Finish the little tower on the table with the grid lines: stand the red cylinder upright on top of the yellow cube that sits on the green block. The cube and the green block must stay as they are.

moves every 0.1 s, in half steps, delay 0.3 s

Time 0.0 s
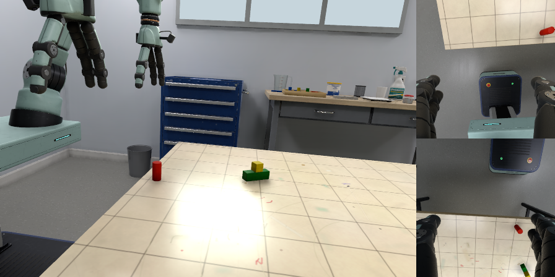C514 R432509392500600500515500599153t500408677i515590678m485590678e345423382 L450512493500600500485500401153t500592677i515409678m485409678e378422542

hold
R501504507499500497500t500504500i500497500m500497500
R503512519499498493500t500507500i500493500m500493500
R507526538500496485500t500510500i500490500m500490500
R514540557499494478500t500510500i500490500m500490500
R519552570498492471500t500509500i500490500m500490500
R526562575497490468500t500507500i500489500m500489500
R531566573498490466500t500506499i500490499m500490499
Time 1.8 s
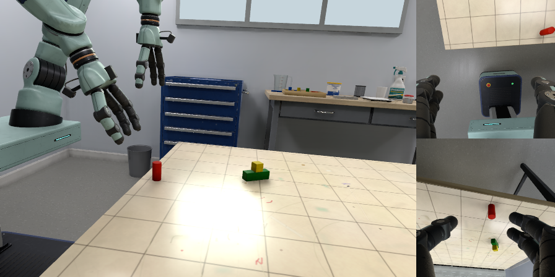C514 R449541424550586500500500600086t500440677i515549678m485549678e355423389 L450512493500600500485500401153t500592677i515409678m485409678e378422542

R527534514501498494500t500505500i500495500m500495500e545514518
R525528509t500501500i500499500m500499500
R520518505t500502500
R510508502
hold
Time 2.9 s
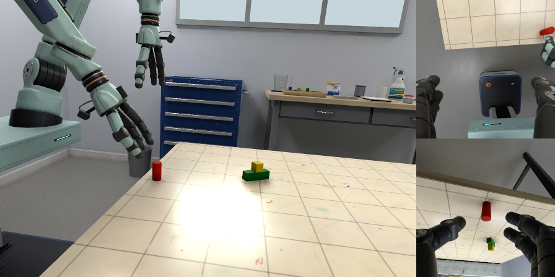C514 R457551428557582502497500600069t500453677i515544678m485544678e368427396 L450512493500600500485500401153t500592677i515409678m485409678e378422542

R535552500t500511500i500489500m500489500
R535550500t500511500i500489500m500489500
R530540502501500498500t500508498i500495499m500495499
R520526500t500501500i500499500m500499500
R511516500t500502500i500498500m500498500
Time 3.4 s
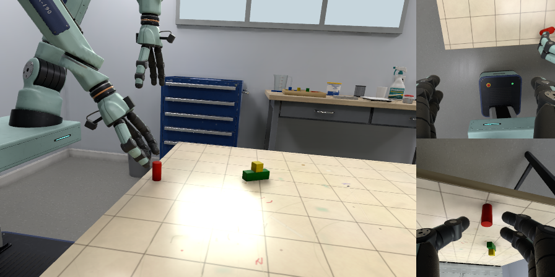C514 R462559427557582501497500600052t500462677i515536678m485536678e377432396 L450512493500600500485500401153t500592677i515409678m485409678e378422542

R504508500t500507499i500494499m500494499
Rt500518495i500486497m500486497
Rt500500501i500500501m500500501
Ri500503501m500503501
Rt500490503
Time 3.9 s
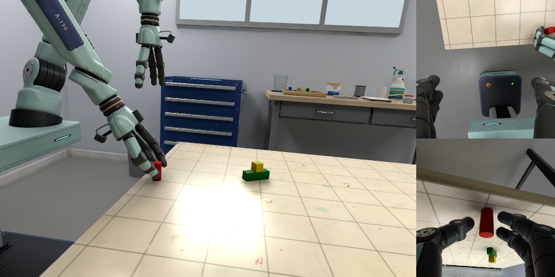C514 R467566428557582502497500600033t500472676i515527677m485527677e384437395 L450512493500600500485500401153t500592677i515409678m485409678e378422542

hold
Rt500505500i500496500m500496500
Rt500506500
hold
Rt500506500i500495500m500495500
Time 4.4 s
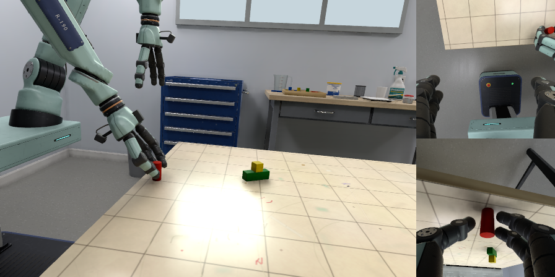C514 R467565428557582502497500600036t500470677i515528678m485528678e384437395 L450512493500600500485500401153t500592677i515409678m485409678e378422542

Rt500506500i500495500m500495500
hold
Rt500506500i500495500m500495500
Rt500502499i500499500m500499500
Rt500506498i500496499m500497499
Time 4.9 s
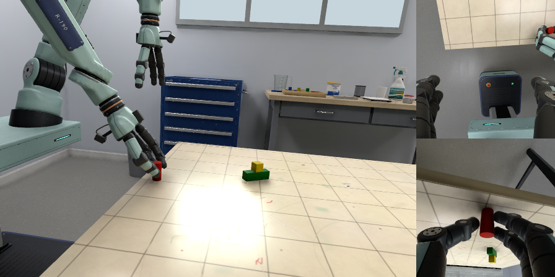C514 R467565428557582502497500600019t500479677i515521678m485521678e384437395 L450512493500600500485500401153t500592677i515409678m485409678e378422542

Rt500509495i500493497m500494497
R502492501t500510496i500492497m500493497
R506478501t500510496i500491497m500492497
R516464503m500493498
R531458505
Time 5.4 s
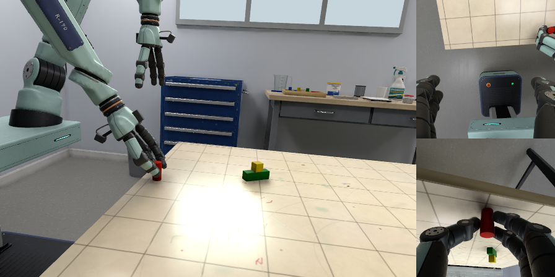C514 R467565428557582502497500600016t500482676i515520678m485519678e384437396 L450512493500600500485500401153t500592677i515409678m485409678e378422542

R543454506
R551456508499500502500e501494518
R559464511e515510496
R565470512499500502500e525522487
R574474511501500503500
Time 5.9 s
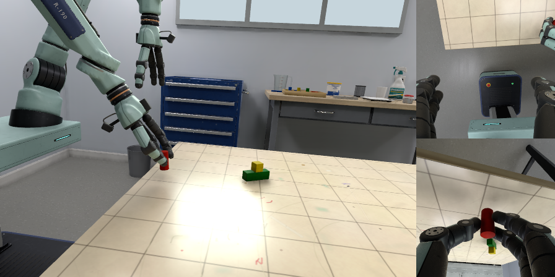C514 R474556429557582502497500600015t500482676i515520678m485519678e381433401 L450512493500600500485500401153t500592677i515409678m485409678e378422542

R587472515501500503500
R602474517500500504500
R608480518
R606486517499498502500
R598490515499498502500
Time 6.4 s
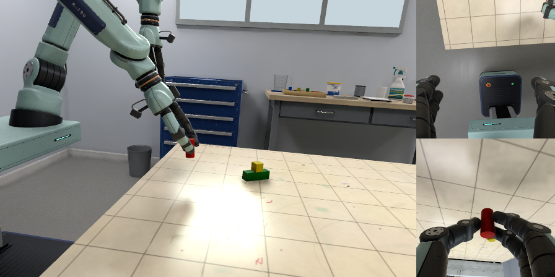C514 R494548432555584502498500600015t500482676i515520678m485519678e391442398 L450512493500600500485500401153t500592677i515409678m485409678e378422542

R594494516499500502500
R586498514
R580502512500500500500
R574506511
R566512510
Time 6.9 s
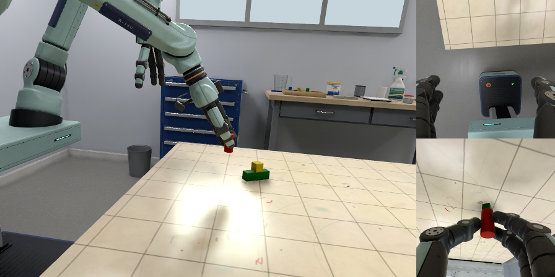C514 R520545437551586502497500600015t500482676i515520678m485519678e408460404 L450512493500600500485500401153t500592677i515409678m485409678e378422542

R551514509
R531514505
R514512502
hold
R502502501
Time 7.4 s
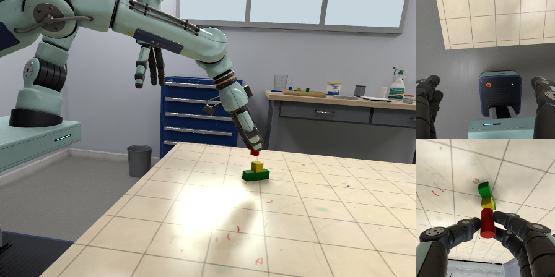C514 R536548440551586502497500600015t500482676i515520678m485519678e417476412 L450512493500600500485500401153t500592677i515409678m485409678e378422542

hold
hold
R500502500
R498504499
R498508499
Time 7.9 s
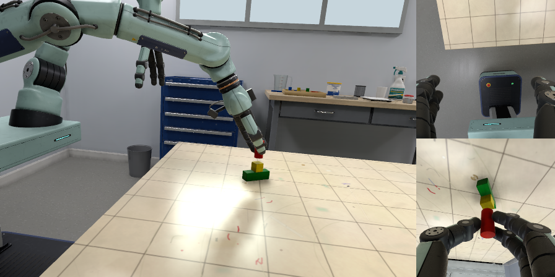C514 R537549440551586502497500600015t500482676i515520678m485519678e418477413 L450512493500600500485500401153t500592677i515409678m485409678e378422542

R499510497
R500512500
R500510500
R499508502
R498506499
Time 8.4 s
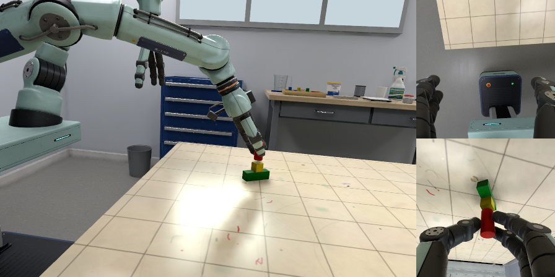C514 R537551440551586502497500600015t500482676i515520678m485519678e418477412 L450512493500600500485500401153t500592677i515409678m485409678e378422542

R498506499
R500504500
R500504500
R500506500
R500500500
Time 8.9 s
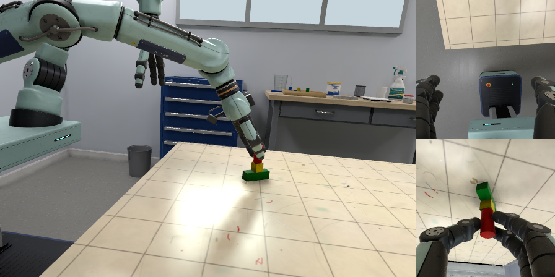C514 R537553440551586502497500600015t500482676i515520678m485519678e418478412 L450512493500600500485500401153t500592677i515409678m485409678e378422542

hold
hold
hold
hold
Rt500508497i500490496
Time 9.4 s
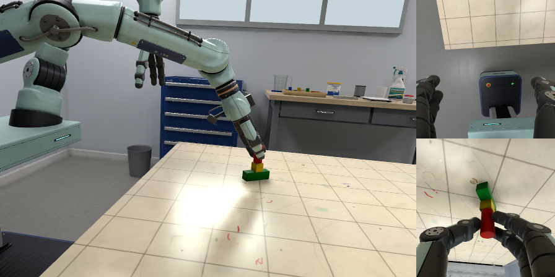C514 R537553440551586502497500600015t500482676i515520678m485518678e418478412 L450512493500600500485500401153t500592677i515409678m485409678e378422542

Ri500491497m500494498
Rt500504499i500496499m500497499
Rt500501500i500501500m500501500
Rt500499500
Ri500501500m500501500
Rt500499500i500501500m500501500
Rt500499500i500502500m500502500
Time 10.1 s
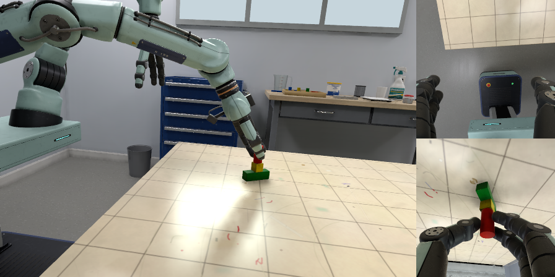C514 R537553440551586502497500600016t500481677i515520678m485519678e418478412 L450512493500600500485500401153t500592677i515409678m485409678e378422542

Rt500494500i500506500m500506500
Rt500488500i500509500m500509500
Rt500487500i500510500m500511500
Rt500490500i500509500m500510500
Ri500505500m500506500
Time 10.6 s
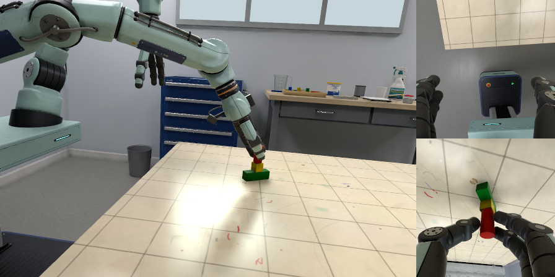C514 R537553440551586502497500600022t500478677i515523678m485522678e418478412 L450512493500600500485500401153t500592677i515409678m485409678e378422542

hold
Rt500499500
hold
R496494498
R492488499
R485472500
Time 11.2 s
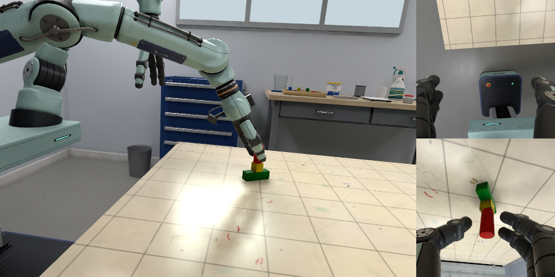C514 R537553440551586502497500600048t500464677i515534678m485534678e418478412 L450512493500600500485500401153t500592677i515409678m485409678e378422542

R475458502
R465440500
R457428498
R455426497
R459432499
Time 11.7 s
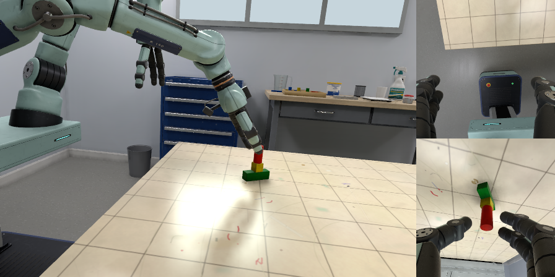C514 R532545440552586502497500600048t500464677i515534678m485534678e414469410 L450512493500600500485500401153t500592677i515409678m485409678e378422542

R467446501
R478462501
R489480500
hold
hold
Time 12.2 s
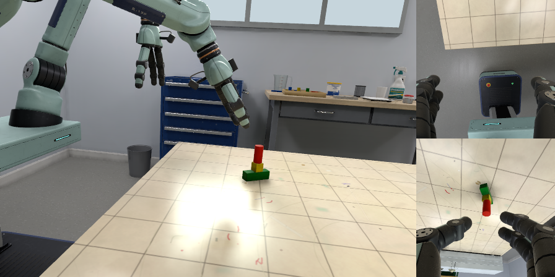C514 R523529439552585502497500600048t500464677i515534678m485534678e405455406 L450512493500600500485500401153t500592677i515409678m485409678e378422542

hold
hold
hold
hold
hold
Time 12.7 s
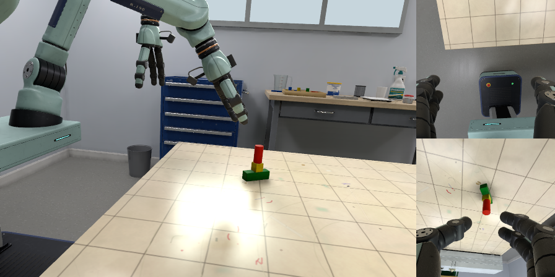C514 R522528439551586502497500600048t500464677i515534678m485534678e405455406 L450512493500600500485500401153t500592677i515409678m485409678e378422542

hold
hold
hold
hold
hold
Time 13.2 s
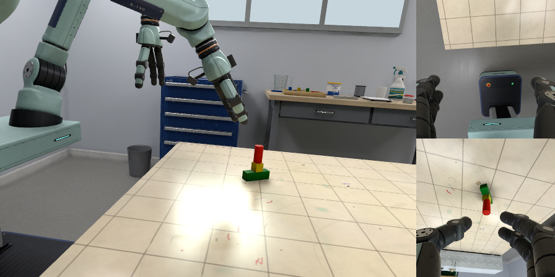C514 R522528439551586502497500600048t500464677i515534678m485534678e405455406 L450512493500600500485500401153t500592677i515409678m485409678e378422542

done
